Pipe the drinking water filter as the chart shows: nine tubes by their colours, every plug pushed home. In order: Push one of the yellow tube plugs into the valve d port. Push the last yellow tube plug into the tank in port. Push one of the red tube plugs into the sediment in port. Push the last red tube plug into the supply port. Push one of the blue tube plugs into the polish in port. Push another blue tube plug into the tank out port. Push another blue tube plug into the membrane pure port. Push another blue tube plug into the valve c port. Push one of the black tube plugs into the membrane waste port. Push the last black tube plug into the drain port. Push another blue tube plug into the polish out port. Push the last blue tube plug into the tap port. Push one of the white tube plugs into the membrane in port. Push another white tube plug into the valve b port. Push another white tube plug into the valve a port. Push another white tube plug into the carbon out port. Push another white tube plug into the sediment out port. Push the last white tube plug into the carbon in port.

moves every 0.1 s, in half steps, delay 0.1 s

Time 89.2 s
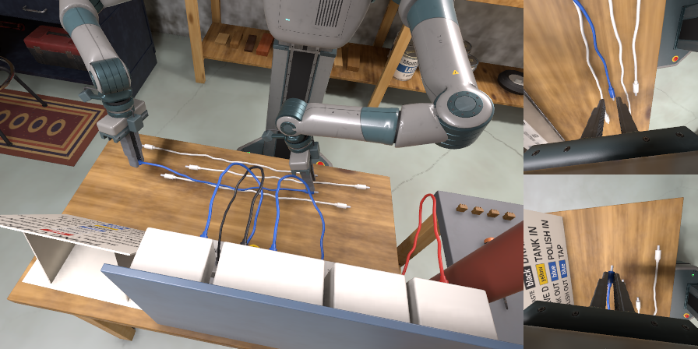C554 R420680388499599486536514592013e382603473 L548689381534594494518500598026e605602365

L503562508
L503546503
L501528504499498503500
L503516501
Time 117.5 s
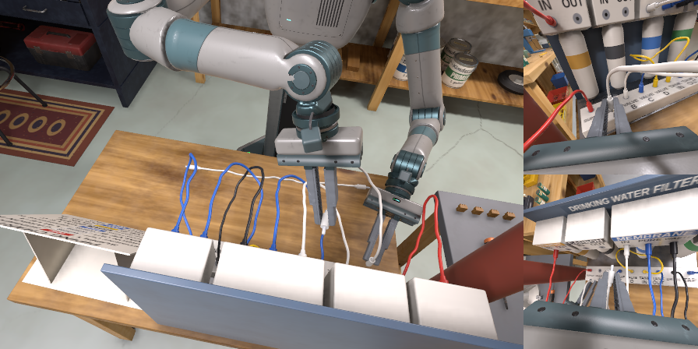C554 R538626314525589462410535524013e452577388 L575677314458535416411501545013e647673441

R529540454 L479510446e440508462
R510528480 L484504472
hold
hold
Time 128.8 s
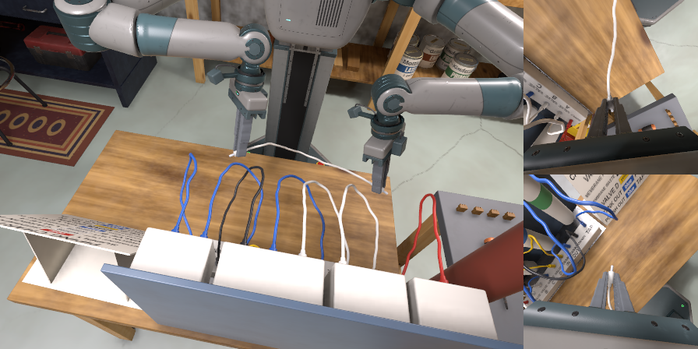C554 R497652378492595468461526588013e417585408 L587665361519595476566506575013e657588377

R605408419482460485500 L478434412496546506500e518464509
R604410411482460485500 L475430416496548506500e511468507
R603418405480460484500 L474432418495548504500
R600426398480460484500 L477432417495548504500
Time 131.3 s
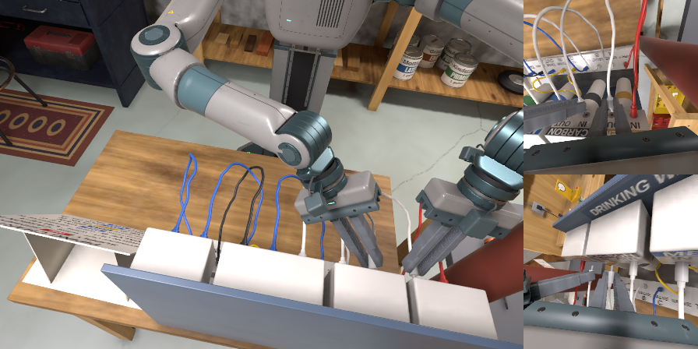C554 R558634300556570456427567513013e457591388 L575634298478593470597517483013e653575375

hold
hold
hold
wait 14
R499496496 L496498495e487494494
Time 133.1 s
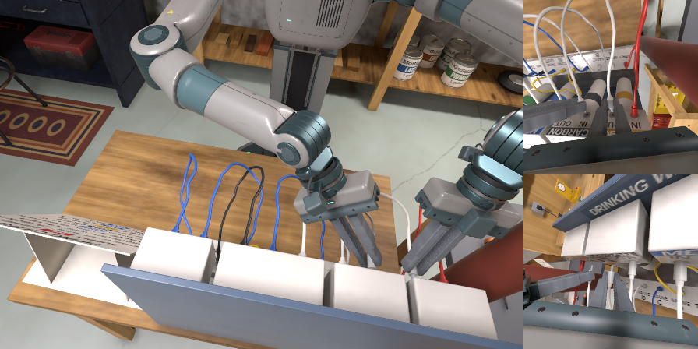C554 R557634300556570456427567513013e456591388 L575634298478593470597517483013e653575375

R500496487 L495498487e482494491
R499496484501500502500 L494496483e480496490
R497498484 L494496483e480500490
R495498485498500501500 L497496484e482504491
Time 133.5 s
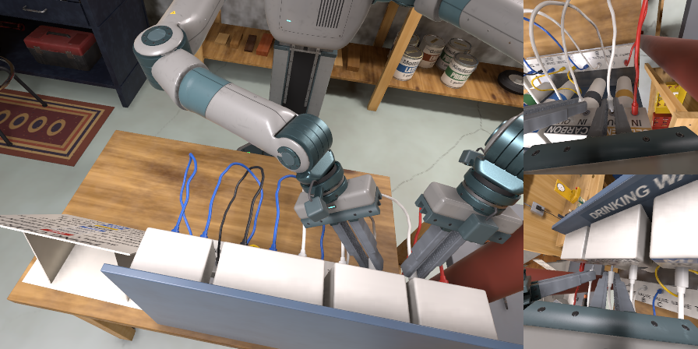C554 R557634298556571457426566513013e458591387 L574634295478593471597517483013e652574374

R494498483 L496496482497500499500
R493496479496502499500 L495496480496500499500
R493496473 L495496474494498500500
R493496475496506499500 L495496474
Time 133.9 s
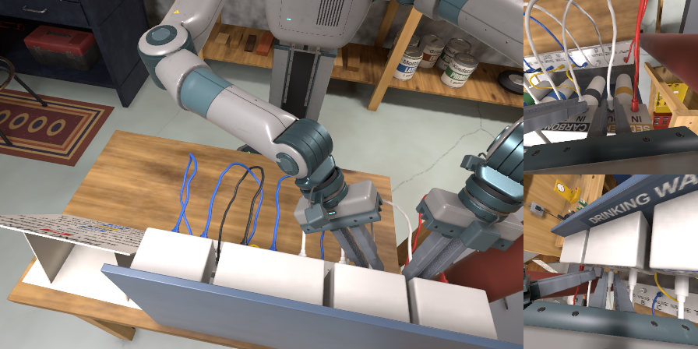C554 R557634296556571457426566513013e460590387 L574634293478593470597517483013e649574373

R493496473494506500500 L495496474492498501500
R493496475 L496496476
hold
hold
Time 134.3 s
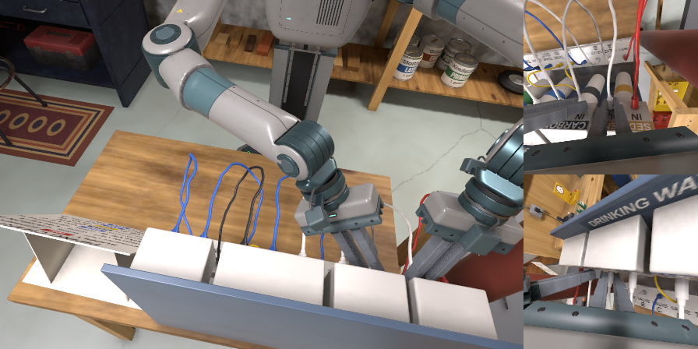C554 R557634294555571456426566514013e462590386 L573634291479593469597517483013e647575372

R495496493497500499500 L498496494498500501500
R498496501499498498513 L499496503500500500513
R497496503 L499496504
L503500503500498500500
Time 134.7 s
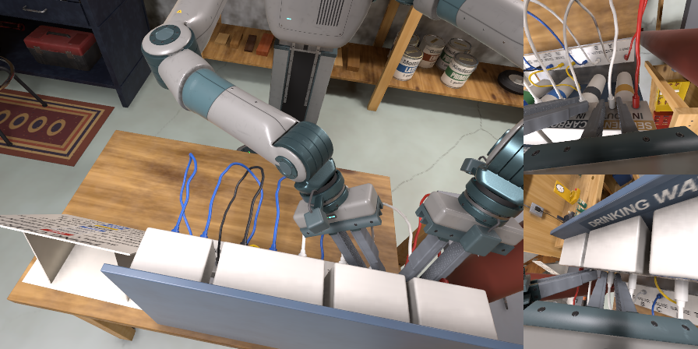C554 R556633294556571457426566513027e462590386 L573633291478593470597517482025e647575372

hold
R498494507 L503496503
R488478519500500500500 L508480510
R472458535 L510460522
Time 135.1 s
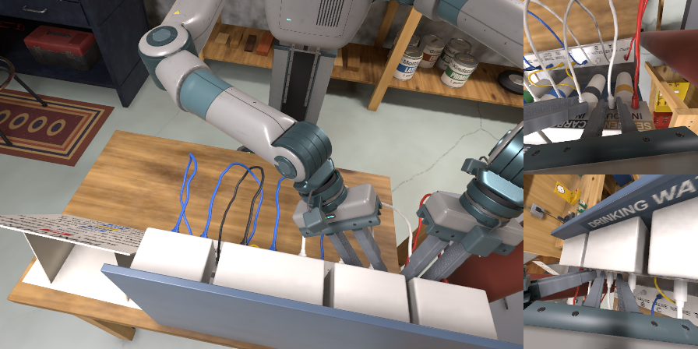C554 R556633294556570456426567513026e461590386 L573633291478593470597517483026e648574372

R458438561 L512436540
R450428587 L513424555
R443428604 L517422573
R438438615 L519428586
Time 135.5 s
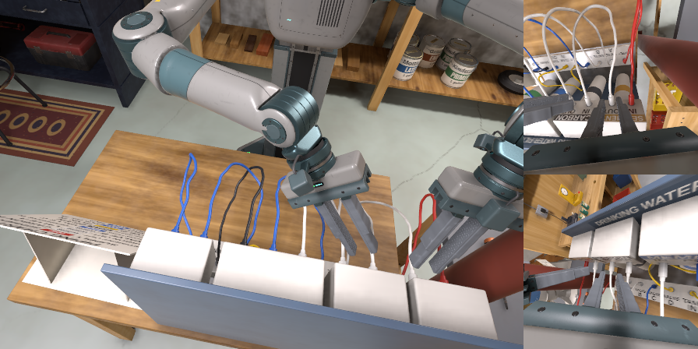C554 R550623305556570456426567513026e450585389 L576623298478593470597517483026e653570375

R433452619 L518440600
R428464620 L516450607
R419472619 L513464612
R414478617502498499540 L514470614502502499540e547486537
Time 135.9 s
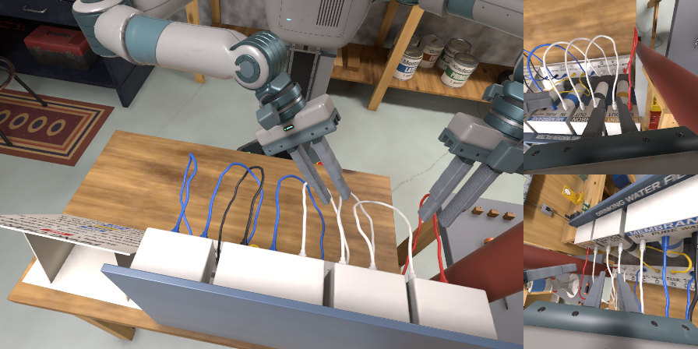C554 R538615325556570456427567513026e431581398 L580613314478593469597517483026e663566381

R413486611502498499540 L511480606502502499540e542484536
R418492598503498501526e412492571 L510488596502500499529
R432496579 L508494578
R448498558 L506498559
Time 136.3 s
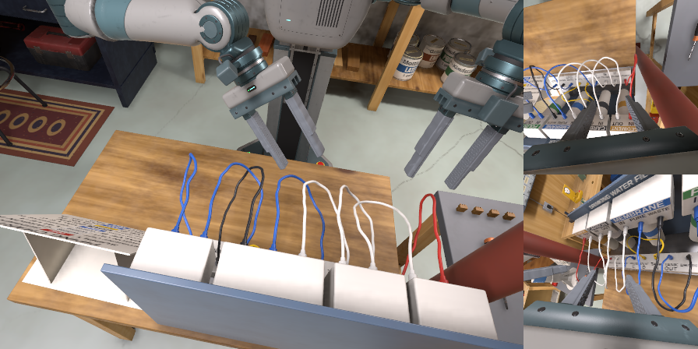C554 R524613344556570456426567513070e414580411 L582610332479593469597517483069e671563388

R470500536502500499500 L504500535
hold
hold
hold
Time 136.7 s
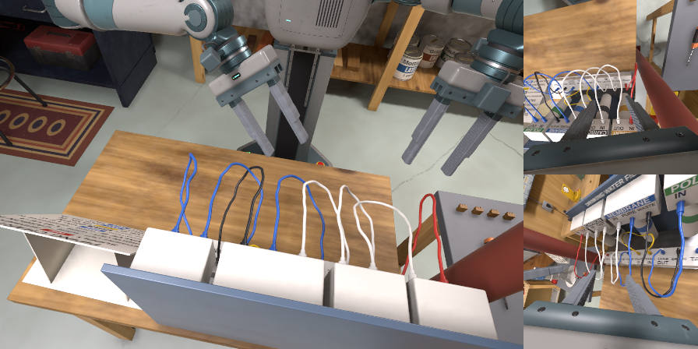C554 R519613349556570456427567513070e407579418 L583610338479593469597517483069e674563390

R499498503
hold
hold
hold
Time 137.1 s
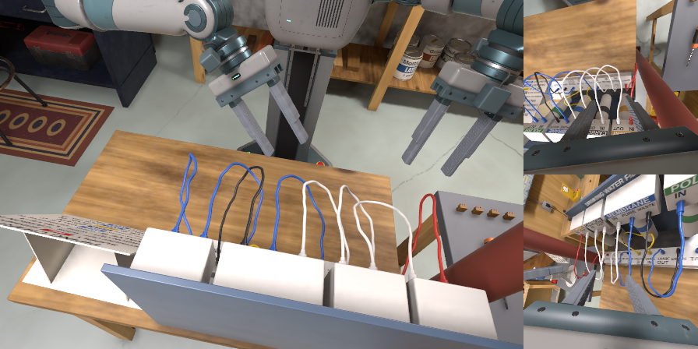C554 R519613349556570456427567513070e407579418 L583610338479593470597517483069e674563390

hold
hold
hold
hold
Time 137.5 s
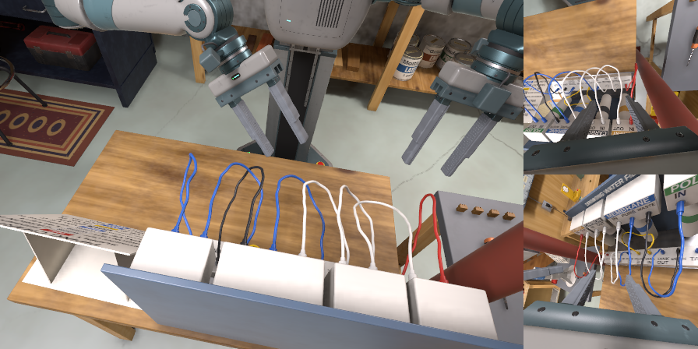C554 R518613349556570456427567513070e407579418 L583610338479593470597517483069e674563390

done
